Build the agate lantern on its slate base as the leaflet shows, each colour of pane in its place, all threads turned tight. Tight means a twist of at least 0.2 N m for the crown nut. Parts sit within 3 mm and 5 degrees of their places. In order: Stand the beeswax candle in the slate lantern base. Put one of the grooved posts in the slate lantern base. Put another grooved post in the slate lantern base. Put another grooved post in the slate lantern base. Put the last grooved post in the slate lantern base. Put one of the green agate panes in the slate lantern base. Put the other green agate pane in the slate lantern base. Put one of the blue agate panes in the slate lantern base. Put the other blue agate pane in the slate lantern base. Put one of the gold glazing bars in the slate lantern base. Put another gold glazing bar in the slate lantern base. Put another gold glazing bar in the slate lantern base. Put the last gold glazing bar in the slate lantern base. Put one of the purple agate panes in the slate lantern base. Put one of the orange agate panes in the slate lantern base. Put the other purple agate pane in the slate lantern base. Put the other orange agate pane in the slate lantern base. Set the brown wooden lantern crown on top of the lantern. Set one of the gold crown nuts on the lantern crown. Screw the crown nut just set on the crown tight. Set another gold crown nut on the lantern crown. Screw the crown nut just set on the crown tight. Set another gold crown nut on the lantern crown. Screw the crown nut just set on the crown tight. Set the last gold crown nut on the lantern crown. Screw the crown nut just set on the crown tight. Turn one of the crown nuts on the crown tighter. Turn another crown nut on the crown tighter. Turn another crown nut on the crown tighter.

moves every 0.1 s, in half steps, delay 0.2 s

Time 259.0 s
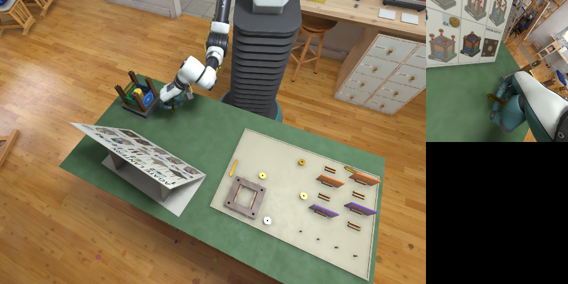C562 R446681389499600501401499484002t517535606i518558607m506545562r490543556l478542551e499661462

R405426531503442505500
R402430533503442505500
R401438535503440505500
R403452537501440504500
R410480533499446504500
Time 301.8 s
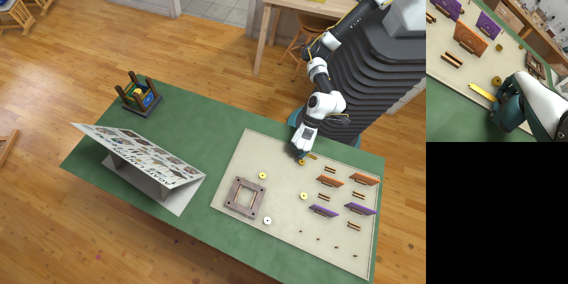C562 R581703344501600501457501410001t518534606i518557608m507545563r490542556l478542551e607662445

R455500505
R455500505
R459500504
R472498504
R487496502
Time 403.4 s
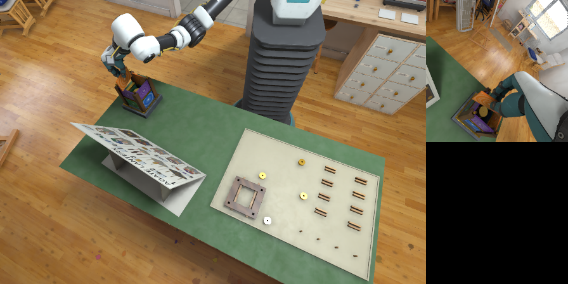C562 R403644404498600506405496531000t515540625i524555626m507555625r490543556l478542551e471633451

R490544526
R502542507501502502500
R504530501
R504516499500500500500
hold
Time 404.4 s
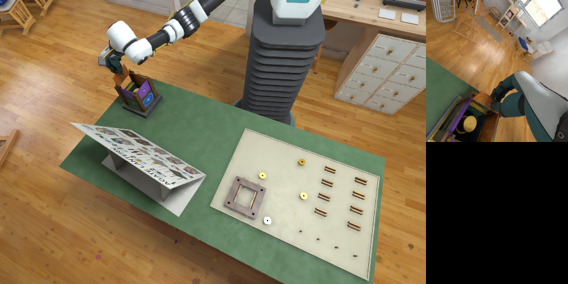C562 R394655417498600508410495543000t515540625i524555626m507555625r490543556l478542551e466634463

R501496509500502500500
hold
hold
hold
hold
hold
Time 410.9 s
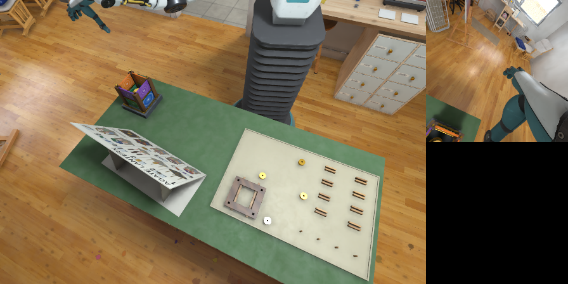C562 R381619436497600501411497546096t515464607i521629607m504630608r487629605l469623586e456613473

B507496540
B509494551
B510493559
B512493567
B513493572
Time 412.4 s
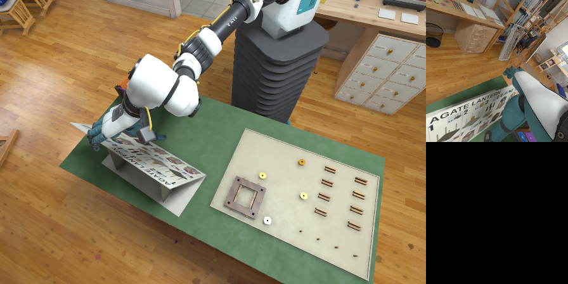C562 R445619308497600499402497483096t515464606i521629607m504630608r487631604l469625583e483613382

B502499513
hold
hold
hold
hold
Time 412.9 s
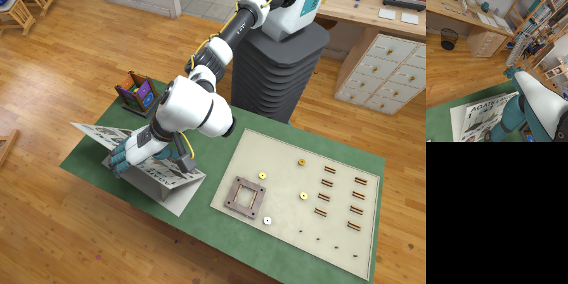C562 R459619295497600499403497475096t515464606i521629607m504630608r487631604l469625583e490613373

hold
hold
hold
R504494501500498500500t500501501i500499502m500499501r500499501l501499502
R511486485500488500500t500505505i500495505m500495505r500495505l501496505
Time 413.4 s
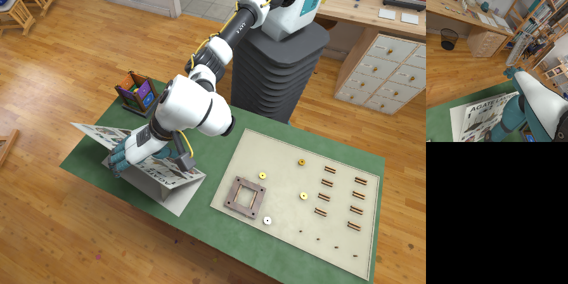C562 R458619296497600498403497475096t515464606i521629607m504630608r487631604l469625583e490613373

R524480463500476500500m500495504
R543490442500458500500i500495504m500495504r500495504l501496504
R553506430500446500500t500503503i500496503m500496503r500496503l501497503
R556520434500440500500t500503502
R557530442500438500500t500501500m500499500
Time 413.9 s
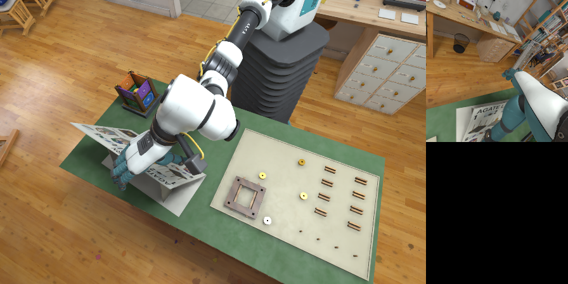C562 R463617288498600498409498458096t515468611i521625611m504625612r487626609l470621588e500613366

R556536454498438499500m500500501
R554540462498438499500m500499500
R555544471498438499500t500504502i500497501m500498501
R556550480498438499500t500501501i501500500m499500500
R557552490500438500500m500500501
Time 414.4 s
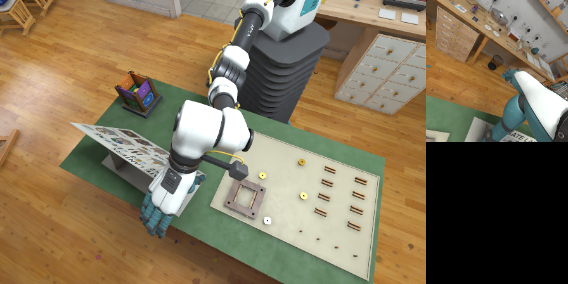C562 R478626273499600499446499416096t515470612i521622613m504623615r487623611l471619590e505616364

R557554497500438500500t500502502i500499501m500499501
R558558503501438498500t500507504i500495503m500497501
R557562511501438498500t500499500i500501500m500501500
R556566521501438498500m500502499
R556568530501440498500i500504498
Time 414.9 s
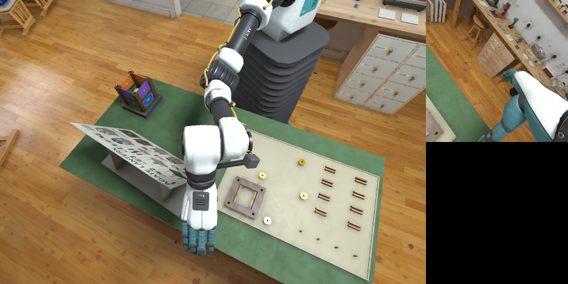C562 R493641269500600499500499400096t515474615i521619615m504621616r487623611l471619590e500621369

R557574539501438498500
R557576547500438500500
R556580557500438500500
R555584565502438499500
R554588571502442499500
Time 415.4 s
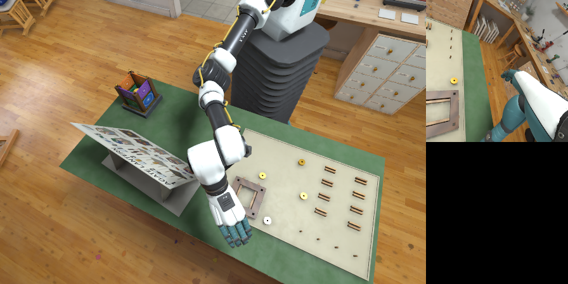C562 R508660276500600499554499416096t515471614i521622614m504623615r487623611l471619590e494625375

R550590574501446498500
R540586567500458500500
R528574552502472501500
R515554534502484499500
R506534514
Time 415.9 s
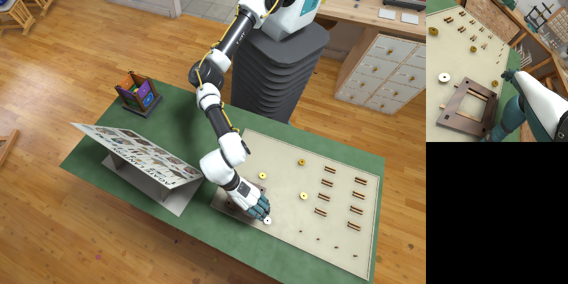C562 R521683292500600499588500452096t515471614i521622614m504623615r487623611l471619590e489632382

R501514504
hold
hold
hold
R501512502499500502500
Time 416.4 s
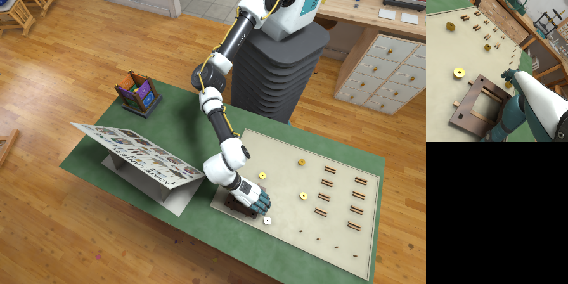C562 R523693296501600500591499458096t515471614i521622614m504623615r487623611l471619590e491636383

R503528503
R503534503
R501528502
R501516502
hold
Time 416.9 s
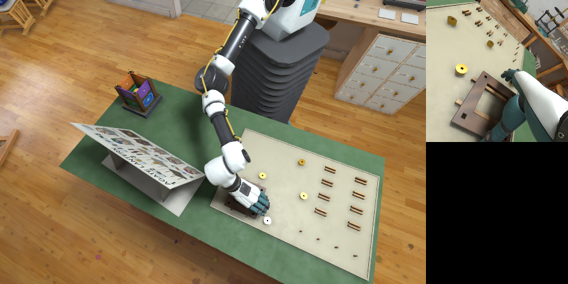C562 R523699296500600500591500458096t515471614i521622614m504623615r487623611l471619590e494639383

hold
hold
Rt500505503i500494504m500495504r500495504l501498503
hold
Ri500494504m500495504r500495504l501496504
Rt500498498i500495503m500494503r500494504l500495505
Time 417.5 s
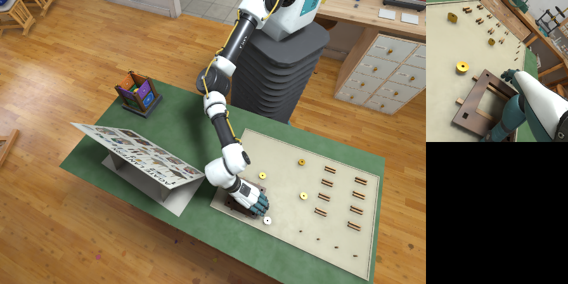C562 R523700296500600500591500458096t515473615i521620616m504621617r487621613l471618591e495640383

Ri500495503m500494503r500494504l500495504
Ri500496503m500495503r500494503l500495504
Rt500498499i500496503m500496503r500494503l500496503
Ri500495503m500496503r500495503l500495503
Ri500494503m500495503r500496503l500496503
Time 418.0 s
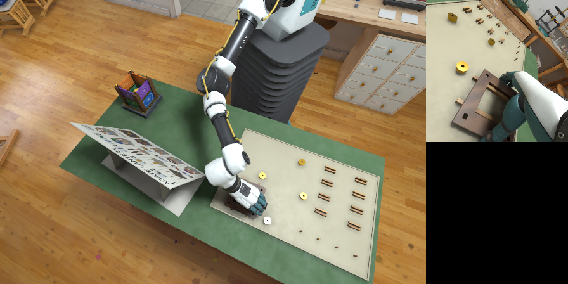C562 R523700296500600500591500458096t515472614i521613620m504613622r487612618l472610598e495640383

Ri500499500m500494502r500496502l500496503
Rm500494501r500494501l500496503
Rm500499500r500494500l500496503
Rt500504502i500496502r500499500l500497502
Rt500509504i500493503m500498500r500499500
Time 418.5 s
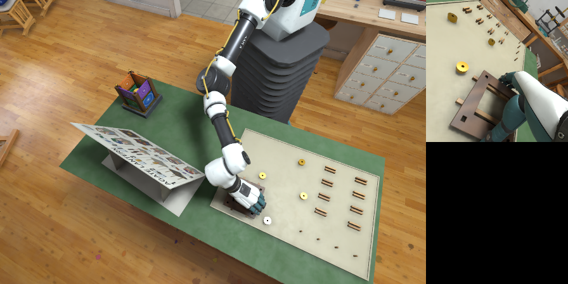C562 R523700296500600500591500458096t515471613i521610622m504606625r487606621l472604603e495640383

Rt500511505i500491503m500496501r500496501
Rt499508504m500495501
R501488502r501494502
R501472502
R499448504i500492503m500494501l500499501
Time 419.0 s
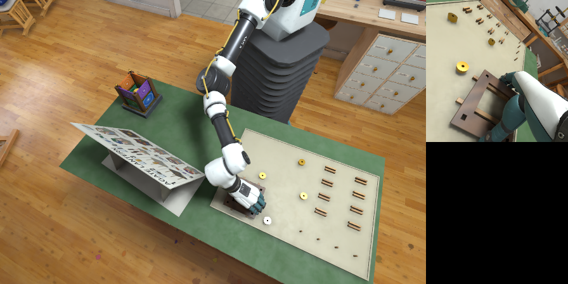C562 R523700296500600500591500458096t516474615i521609622m504607625r487607621l472602604e495640383

R499420504t500510504i500493503m500495500r500499500l500496502
R501396502m500495500r500501500
R501408502t500494498i500502500m500500499r500501499l500501500
R501452504t500493498i500500499m500496500r500497499l500498501
Rt500492497i500501499m500495500r500497499
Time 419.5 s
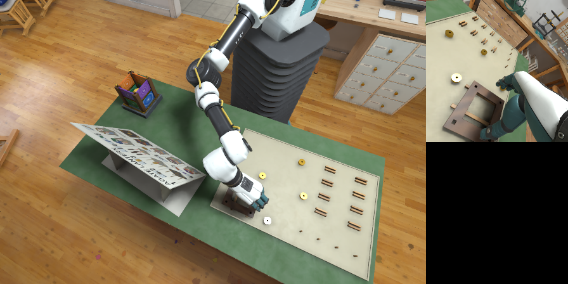C562 R523682296500600500591500458096t515487621i521597627m504599626r488602622l472598606e488631383

Rt500496497i500500499r500496500l500496502
Ri500504498m500495500r500495500l500495502
Rt500497498i500505498m500495500r500495500
Rt500495497i500507498m500495500r500495500l500496501
Rt500493496i500509498m500495500r500495500l500492501
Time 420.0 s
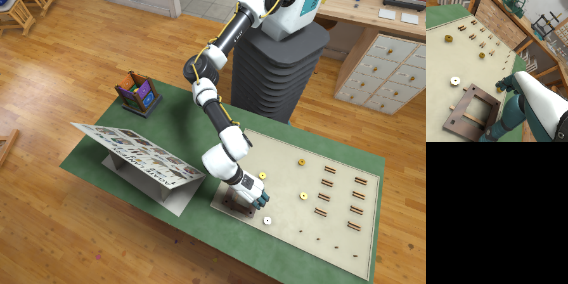C562 R523679296500600500591500458096t515476616i521595627m504593625r488596622l472593608e485627383

Rm500495500r500495500l500492501
Rm500495500r500495500l500493501
Rm500495500r500495500l500494500
Rm500495500r500495500
Rm500495500r499495500l500496500
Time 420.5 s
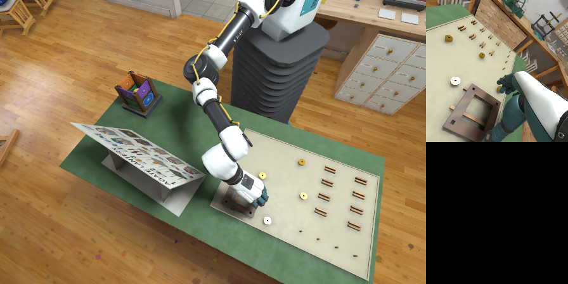C562 R523679296500600500591500458096t515469612i521603625m504585625r488589621l472583609e485627383

Rm500495500r499495500l500495500
Rm500495500r500495500l500495500
Rm500495500r500495500l500495500
Rm500495500r500495500l500495500
Rm500495500r500495500l501495500
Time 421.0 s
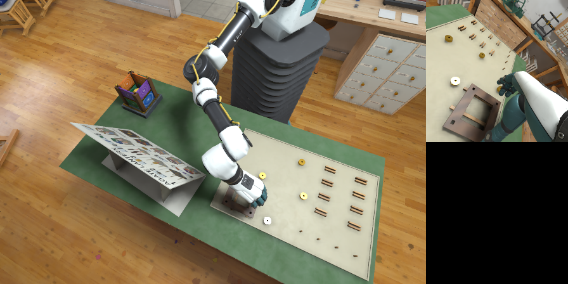C562 R523679296500600500591500458096t515469612i521604625m504577625r487581621l472575609e486627383

Rm500495500r500495500l501495500
Rm500495500r500495500l500495500
Rm500495500r500495500l500495500
Rm500495500r500495500l500495500
Rm500495500r500495500l500495500
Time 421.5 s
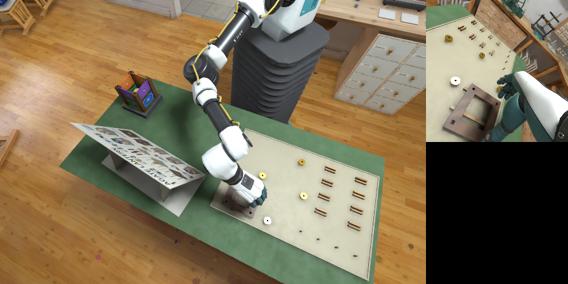C562 R523679296500600500591500458096t515469612i521604625m504569625r487574622l472568609e486627383

Rm500495500r500495500l500495500
Rm500495500r500495500l500495500
Rm500495500r500495500l500495500
Rm500495500r500495500l500495500
Rm500495500r500495500l500495500
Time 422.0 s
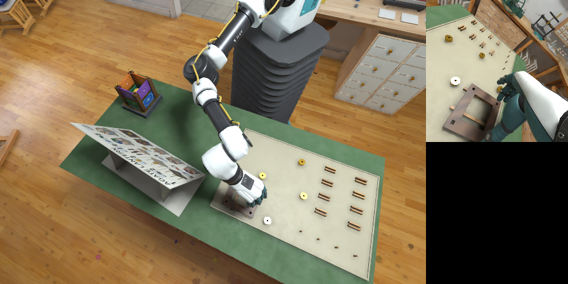C562 R523679296500600500591500458096t515469612i521604625m504562626r487566622l472560609e486627383

Rm500494500r500495500l500495500
Rm500494500r500495500
Rm500494500r500495500
Rt500503502i500496501m500499499r500514500l500517500
Rt500502501m500498499r500509500
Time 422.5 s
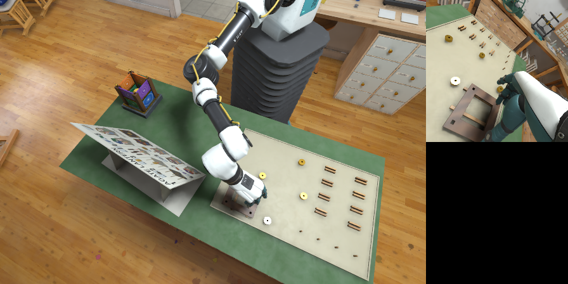C562 R523679296500600500591500458095t515469612i521604625m504553626r487558622l472553609e486627383

Rt500505503i500494500r500494500l501497500
Rt500505503i500495500r500494500l501493499
Rt500505503r500494500
Rt500505503i500496500r500493499l501495499
Rt500505503i500496500r500494500
